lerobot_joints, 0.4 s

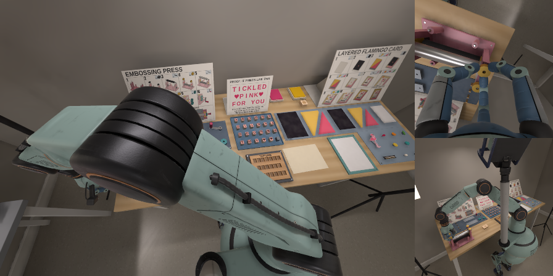R joints -68 41 80 -8 60 -6, 199 533 136, -4 -6 -100, 22 97 -7, 18, tips 0 -17 145, 15 8 145, -15 8 145. Torso joints 267. Base. Camera 37 201 694, 47 -7 -88, -14 -99 0
{"j1.pos": -67.7, "j2.pos": 41.2, "j3.pos": 79.5, "j4.pos": -7.6, "j5.pos": 60.3, "j6.pos": -5.7, "grip.pos": 13, "thumb_x.pos": 0.0, "thumb_y.pos": -17.1, "thumb_z.pos": 145.0, "index_x.pos": 15.4, "index_y.pos": 8.2, "index_z.pos": 145.3, "middle_x.pos": -14.9, "middle_y.pos": 8.2, "middle_z.pos": 145.2, "t1.pos": 267.2, "forward.pos": 0.0, "left.pos": 0.0, "turn_left.pos": 0.0}

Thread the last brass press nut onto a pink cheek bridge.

{"j1.pos": -66.4, "j2.pos": 39.3, "j3.pos": 83.1, "j4.pos": -4.7, "j5.pos": 55.8, "j6.pos": 45.3, "grip.pos": 2, "thumb_x.pos": 1.0, "thumb_y.pos": -7.5, "thumb_z.pos": 140.5, "index_x.pos": -1.2, "index_y.pos": 0.2, "index_z.pos": 136.2, "middle_x.pos": -2.9, "middle_y.pos": 2.9, "middle_z.pos": 139.0, "t1.pos": 267.2, "forward.pos": 0.0, "left.pos": 0.0, "turn_left.pos": 0.0}
